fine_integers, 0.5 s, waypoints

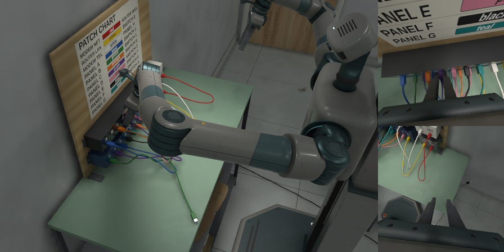R 452 -436 270, 30 8 -95, 26 -97 0, 34. L 757 103 161, 39 0 -92, 0 -100 -1, 14. Base. Camera 211 977 1054, 24 -70 -67, -94 -34 2
45216,-43635,27047,-30351,-3936,-4770,3381,75655,10261,16130,-30734,45,-6251,1383,0,0,0

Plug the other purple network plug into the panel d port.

45345,-43652,26976,-30346,-3935,-4758,3381,75517,10221,16072,-30720,21,-6582,2883,59,-5,-8
